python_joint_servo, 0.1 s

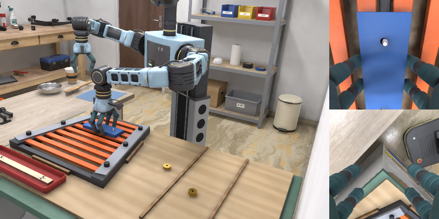R joints 112 64 -93 119 -74 100 75, 400 -241 198, 0 0 -100, -94 34 0, 60, tips 19 -38 131, 19 38 131, -19 37 131, -19 -38 131. L joints 92 43 -98 102 -90 83 83, 474 160 55, 0 0 -100, 91 42 0, 50, tips 19 33 130, 19 -33 131, -19 -33 131, -19 33 131. Torso joints 659. Base. Camera 914 1172 587, -54 -75 -38, -82 57 4
right.servo_j([1.946, 1.122, -1.622, 2.069, -1.291, 1.740, 1.314])
right.gripper.move(0.060)
right.move_thumb(0.019, -0.038, 0.131)
right.move_index(0.019, 0.038, 0.131)
right.move_middle(-0.019, 0.037, 0.131)
right.move_ring(-0.019, -0.038, 0.131)
left.servo_j([1.602, 0.756, -1.702, 1.781, -1.575, 1.456, 1.453])
left.gripper.move(0.050)
left.move_thumb(0.019, 0.033, 0.130)
left.move_index(0.019, -0.033, 0.131)
left.move_middle(-0.019, -0.033, 0.131)
left.move_ring(-0.019, 0.033, 0.131)
torso.move(0.659)
base.move(0.000, 0.000, 0.000)

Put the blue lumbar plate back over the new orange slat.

right.move_index(0.019, 0.038, 0.132)
right.move_middle(-0.019, 0.038, 0.131)
left.servo_j([1.602, 0.753, -1.703, 1.779, -1.576, 1.456, 1.454])
left.gripper.move(0.036)
left.move_thumb(0.019, 0.028, 0.130)
left.move_index(0.019, -0.025, 0.130)
left.move_middle(-0.019, -0.025, 0.130)
left.move_ring(-0.019, 0.025, 0.130)
